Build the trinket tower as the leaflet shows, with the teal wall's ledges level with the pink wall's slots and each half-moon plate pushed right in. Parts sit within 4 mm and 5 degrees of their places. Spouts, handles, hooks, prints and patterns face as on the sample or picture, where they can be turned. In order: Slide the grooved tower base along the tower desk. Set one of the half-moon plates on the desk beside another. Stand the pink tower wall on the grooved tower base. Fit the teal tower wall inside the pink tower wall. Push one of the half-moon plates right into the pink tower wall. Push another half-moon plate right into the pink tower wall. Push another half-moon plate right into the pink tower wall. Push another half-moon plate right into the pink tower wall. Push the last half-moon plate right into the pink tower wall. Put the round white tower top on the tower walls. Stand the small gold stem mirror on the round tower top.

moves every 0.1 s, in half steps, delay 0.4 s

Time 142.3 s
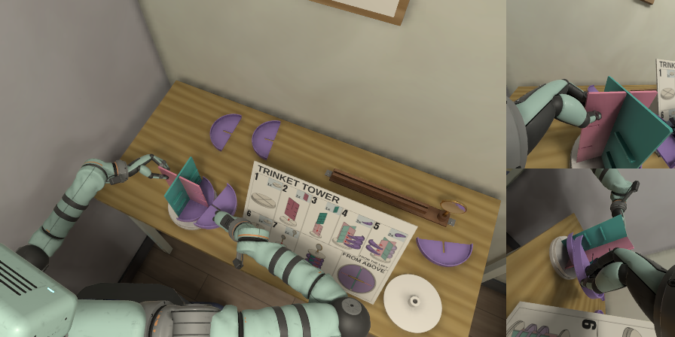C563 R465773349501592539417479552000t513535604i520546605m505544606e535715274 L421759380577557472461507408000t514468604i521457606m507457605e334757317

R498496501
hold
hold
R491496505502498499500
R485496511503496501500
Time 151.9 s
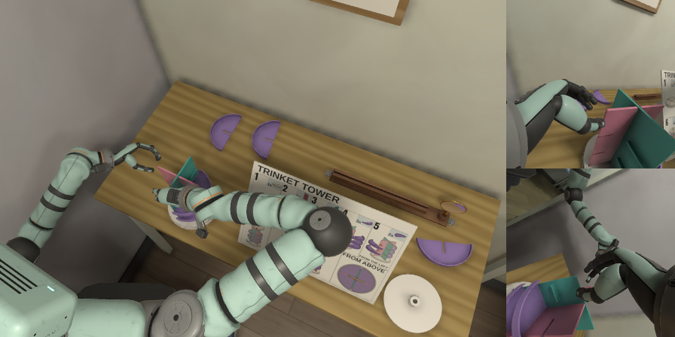C563 R431737354483589543405474515030t512518604i520561606m505561605e523675308 L413750387578556473463508408027t513481604i520441605m506442605e329753322

R516426563508512502500 L546424559506492494500e537426552
R525420543511512503500 L549422552505492497500e536416551
R530416520514512501500 L551420547503494498500e542412545
R531412498516510500500 L552416537503496501500e552410537
R530416485516510500500 L554412524500500504500
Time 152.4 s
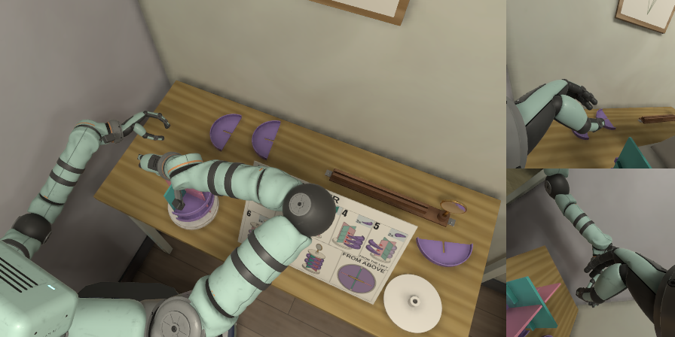C563 R427718369491590543407477529030t512518604i520561606m505561605e515660312 L424732404583552481469514406026t513480604i520441605m506441605e340740335

R523434480513508499500 L551408505496504509500
R514454485509504499500 L545408483493506516500
R504474491504502500500 L535412461489510518500
L523416445489512518500
L506418431490512515500
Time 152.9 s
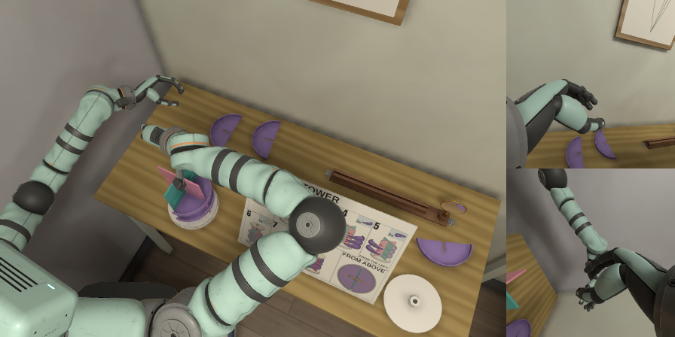C563 R436695374494584555411471535030t512518604i520561606m505561605e518654301 L438711417584552484472516405026t513480604i520441605m506441605e353716346

L491422424492510509500
L474428423
L459432426499504498500
L449436432500502493500
L444442440503498489500
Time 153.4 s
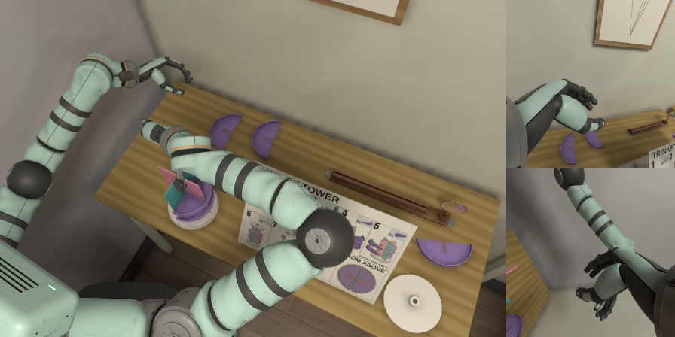C563 R438689373496581558411470535030t512518604i520561606m505561605e520653297 L447688406573562471461503408026t513480604i520441605m505441605e360695348

L452456454503498489500
L464470470503500489500
L479482484
L492492493
L498496497500500500500
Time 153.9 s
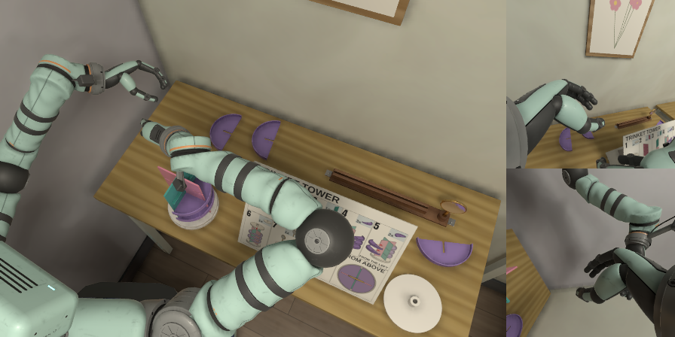C563 R438689373496581558411470535030t512518604i520561606m505561605e520653297 L438672388573561470460503408026t513480604i520441605m505441605e346694350

hold
hold
hold
hold
hold
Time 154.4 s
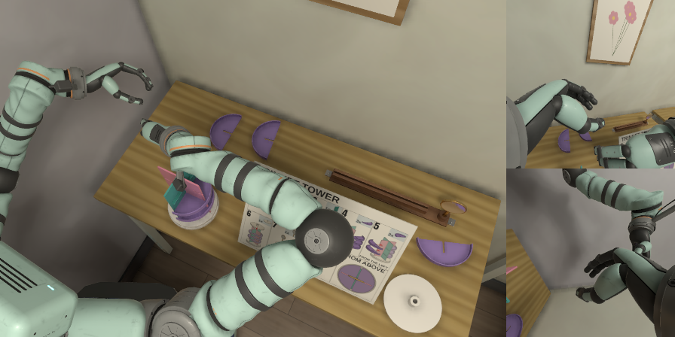C563 R438689373496581558411470535030t512518604i520561606m505561605e520653297 L432666383577557471461506408026t513480604i520441605m505441605e341695350

R498496497
L497498495
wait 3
B501497495
B504486481
L502498499 B508473464
B511462450
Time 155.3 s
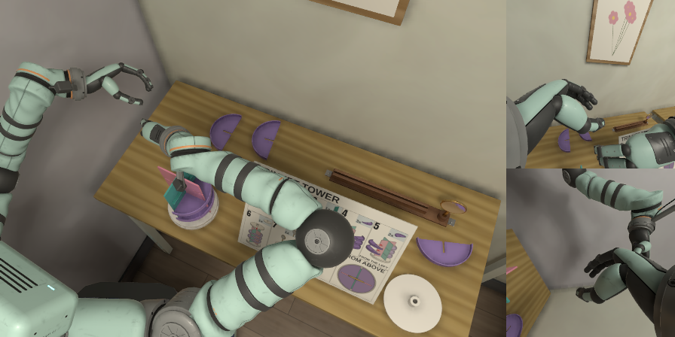C563 R438689372496581558411470535030t512518604i520561606m505561605e520653297 L432666383577557471461506408026t513480604i520441605m505441605e341695350

B512457443
R518500497 B512459446
B510467456
B506480472
B503491487
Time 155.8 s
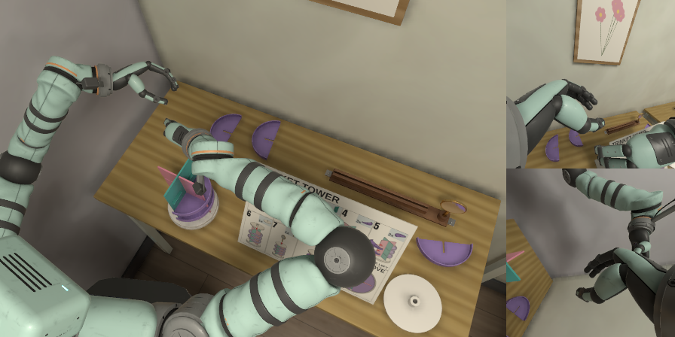C563 R451689371501581558414471542030t512518604i520561606m505561605e533653287 L446666382575556466454507411026t513480604i520441605m505441605e361695358

B506490485
B513479469
B519468453
B522462445
L542504494 B522461446
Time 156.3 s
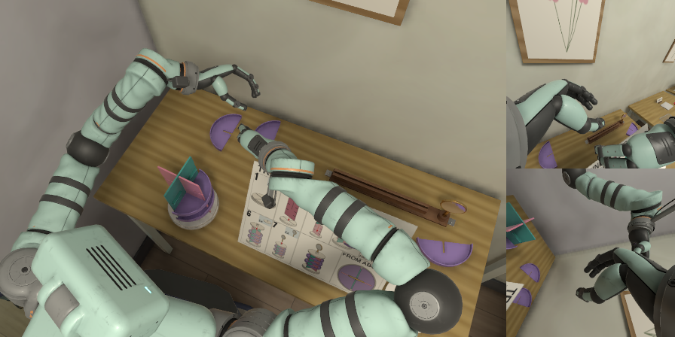C563 R491689365509581558422470555030t512518604i520561606m505561605e551653273 L488667377568558454440506420026t513480604i520441605m505441605e388695366

B519467455
B512480471
B504493488
hold
hold
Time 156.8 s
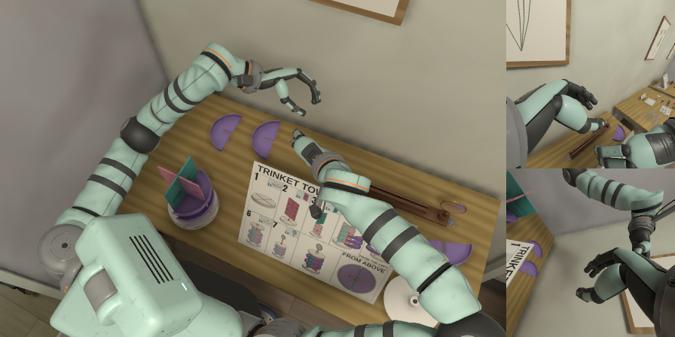C563 R527690359519582555433470568030t512518604i520561606m505561605e570654255 L526667371559558443428506431026t513480604i520441605m505441605e427695375

hold
hold
hold
hold
hold
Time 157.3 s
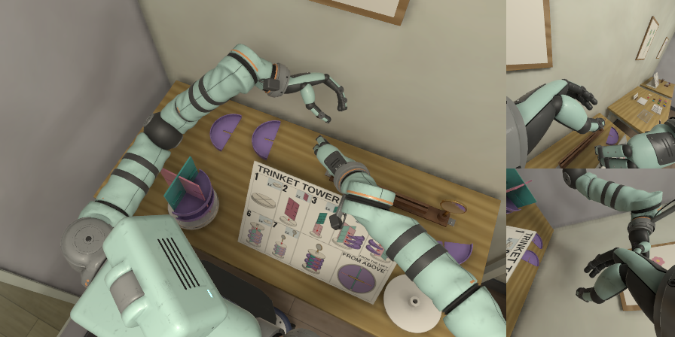C563 R531688354523581554436471571030t512518604i520561606m505561605e574653251 L530665366557557440425507435026t513480604i520441605m505441605e436695377

hold
hold
R497500501 L498500499
R504512501e512532508 L506512499e494502506
R504530501e520564513 L504530501e486512514
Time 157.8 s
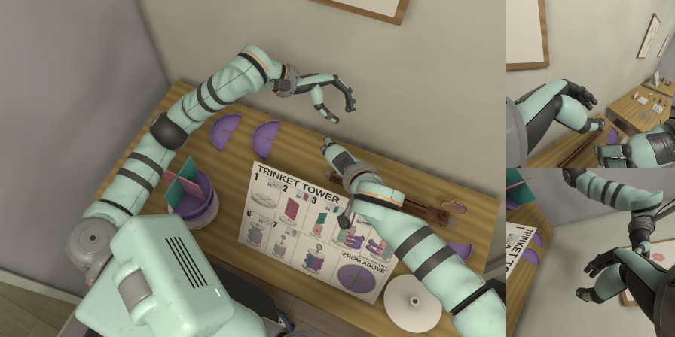C563 R536689354522581554436470571030t512518604i520561606m505561605e574653250 L535667366556557440424506435026t513480604i520441605m505441605e438695377

R502544501e523580515 L501544503e483526518
R499550502500500500500e522580514 L498550503e483532518
R496546499e518572512 L494544501e487530516
R492536497500500500500e514562512 L492534497e493528514
R495530497e512558511 L493530496e496526514
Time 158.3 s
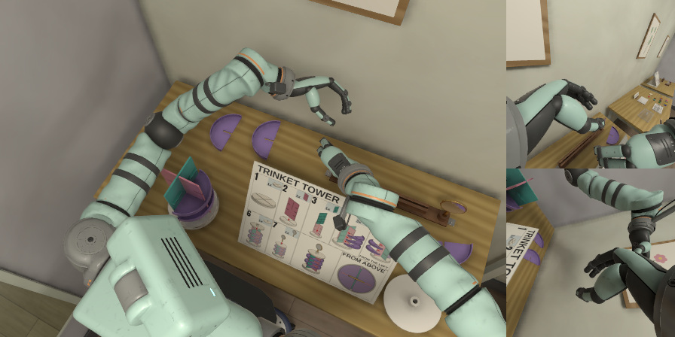C563 R535693354522581554436470571030t512518604i520561606m505561605e577660251 L534670366556557440424506435026t513480604i520441605m505441605e436696378

R497532498e513560513 L495532497e496528514
R497532498e513560513 L497532498e496524514
R497524498e513558513 L498522496e496516514
R495508497e509548511 L495508497e496504509
Re506524509 L493496496e497496505
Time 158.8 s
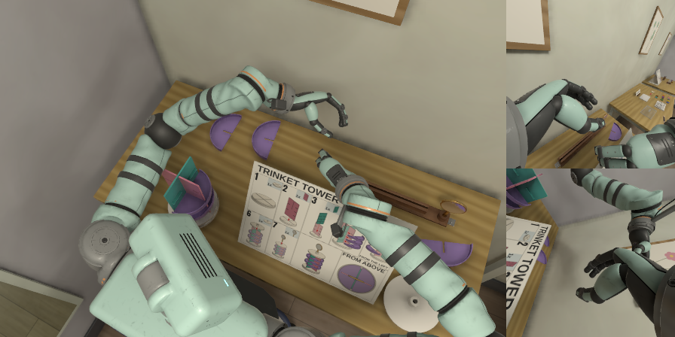C563 R535706355522582554436470571030t512518604i520561606m505561605e581679254 L534683367556557440425506435026t513480604i520441605m505441605e432704383

R496494495501500498500
L494494494
hold
hold
E512501
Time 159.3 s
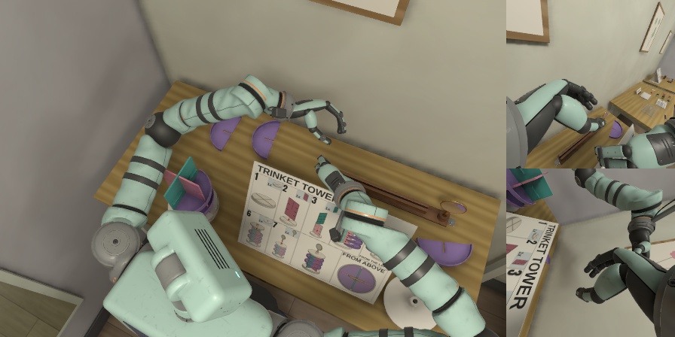C563 R535711354522582554436470571030t512518604i520561606m505561605e584692257 L534689367556557440425506435026t513480604i520441605m505441605e431707386

E538505
E572510
E602514
E621516
E623517
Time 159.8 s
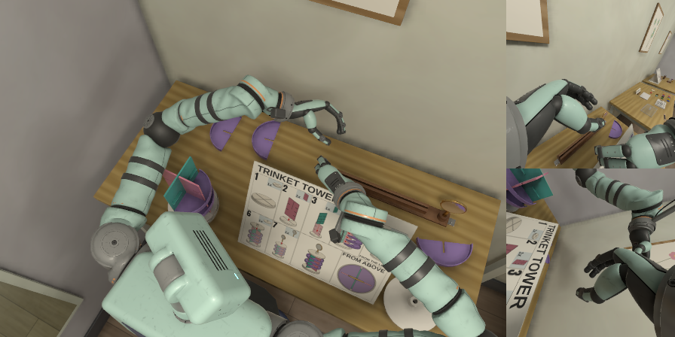C563 R535711354522581554436470571030t512518604i520561606m505561605e584691256 L534688366556557440424506435026t513480604i520441605m505441605e431707386

E608515
E578511
hold
hold
hold
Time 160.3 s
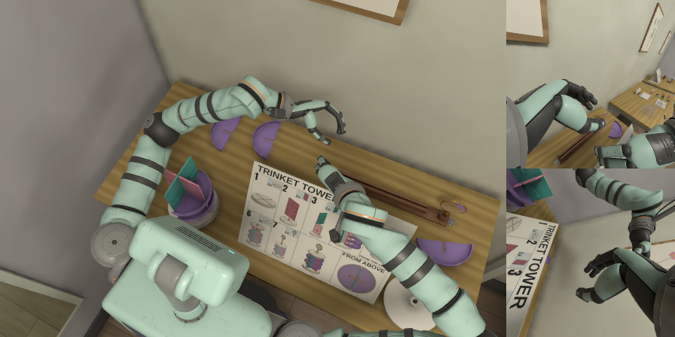C563 R535711354522581554436470571030t512518604i520561606m505561605e584691256 L534688366556557440424506435026t513480604i520441605m505441605e430707386

hold
hold
hold
hold
R517506495498506502500i500499499 L474504505499502496500t500502500i500498500m500498500
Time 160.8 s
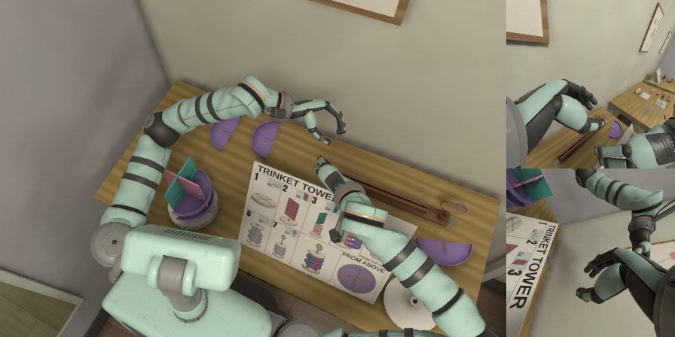C563 R535711354522581554436470571030t512518604i520561606m505561605e584691256 L534688366556557440424506435026t513480604i520441605m505441605e430707386

R541516490497512507500t501506499i500496499m500497499 L449510512499504494500
R561526488498518509500t501502500i500498500m500498500 L426514518498504490500
R579532485496522509500t501505500i500498500m500498500 L409518524496506489500
R588536481494524509500t501513497i499494499m500494498 L399522526496506489500
R592536480494526511500t500501500i500499500m500499500 L395522526496504489500
R592536482496528511500t499496501i500501501 L395522526496504489500
R592534482496528509500 L397522526496504489500e411560483
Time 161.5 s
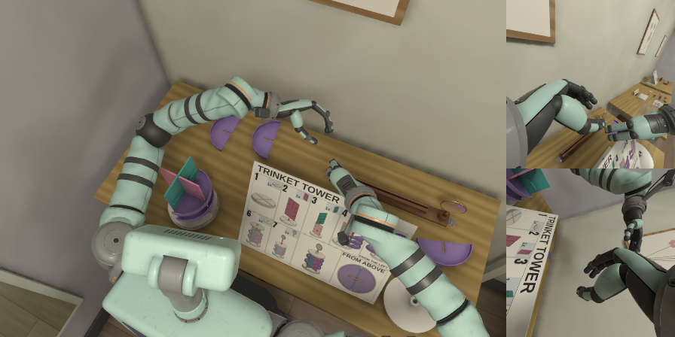C563 R543715352523583551444469576025t513521604i520558605m505559605e584693250 L525690369558554439424509436030t513482604i520439605m506440605e421713388

R594534482495528507500t500496501i500502500 L397520528496502489500e413560474
R594532480495530507500 L397520528498498488500e414554466
R592536478495530505500 L397520526498496488500
R587544477494530503500 L397522526496494491500
R580554472494528501500 L397524524497490493500
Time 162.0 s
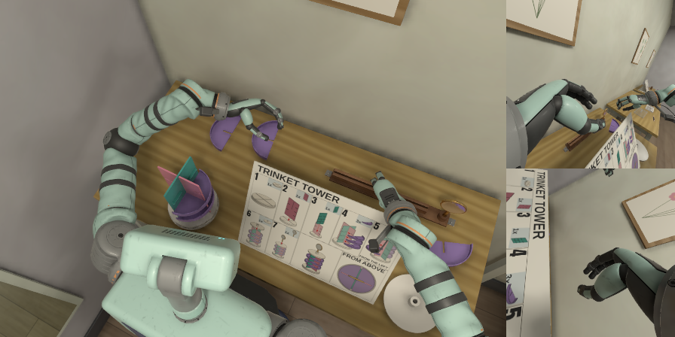C563 R569726347525588541467468589023t512522604i520557606m505557605e582694237 L498696376562545435423516438030t513482604i520439605m506439605e395728387

R572562470496526501500 L396526522499488494500
R565570467496522501500 L398530518500486498500e431540436
R557576467494520501500 L399534515498484502500e438540432
R550580466494518499500 L400536511499482504500
R547582467496518499500 L400540509499482506500
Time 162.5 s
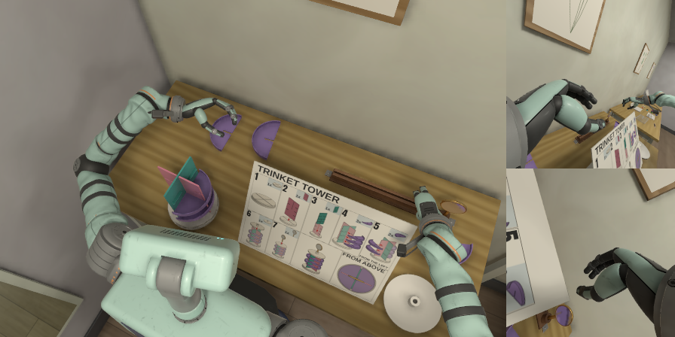C563 R592736342530591530492471595024t513521604i520558605m505558605e581695233 L473702383569537438428522434030t513482604i520439605m506439605e370740375

R542584465496516501500 L403546504500484508500
R538588466496514501500 L405548502498484511500
R537590468496512499500 L407552502499484515500
R533590471496512499500 L410556499499484515500e474524428
R528590474496510501500 L413560494499484515500e482526426
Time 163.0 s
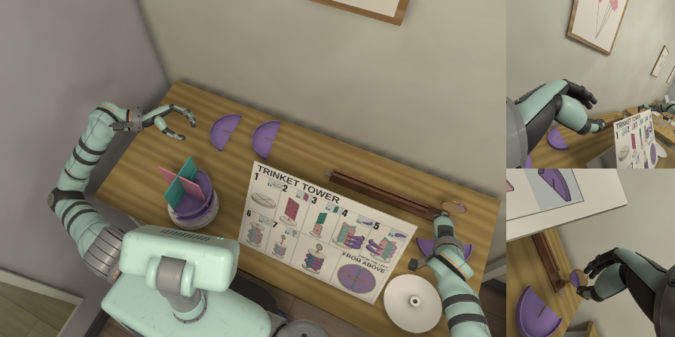C563 R610760332534592519513475596024t513521604i520558605m505558605e582699233 L443713388579537451441521422030t513482604i520439605m506439605e353750355

R522584477496508501500 L419566493499484516500e486522429
R513566485498506498500 L431572489499486516500
R504548491 L446574484499486516500
R501522496 L474570483501490514500
R500504498 L501560482500494510500
